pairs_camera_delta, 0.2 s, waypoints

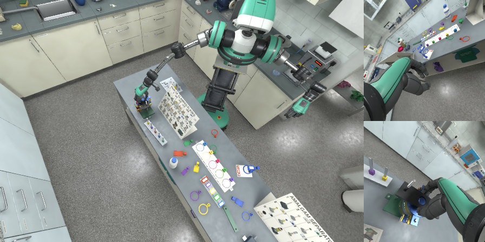R -297 -163 1260, -11 45 89, -82 46 -33, 42, tips 15 18 124, 23 74 125, 6 74 125, -10 43 56, -22 42 51. L 709 -49 1116, -10 46 88, 62 -67 41, 18, tips 15 -31 124, 23 -64 125, 6 -63 125, -10 -40 66, -22 -39 59. Base. Camera 1214, 10 -45 -88

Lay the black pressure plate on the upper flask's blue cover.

R: position x=+0 y=+0 z=+0 rotation rx=+0.0 ry=+0.0 rz=+0.1 grip=+2 thumb thumb_x=+0 thumb_y=-2 thumb_z=+0 index index_x=+0 index_y=+1 index_z=+0 middle middle_x=+0 middle_y=+1 middle_z=+0 ring ring_x=+0 ring_y=+0 ring_z=+0 little little_x=+1 little_y=+0 little_z=+1 | L: position x=+0 y=+0 z=+0 thumb thumb_x=+0 thumb_y=+1 thumb_z=+0 index index_x=+0 index_y=+0 index_z=+0 middle middle_x=+0 middle_y=+0 middle_z=+0 ring ring_x=+0 ring_y=+0 ring_z=+0 little little_x=+0 little_y=+0 little_z=+0 | base forward=+0 left=+0 turn_left=+0.0
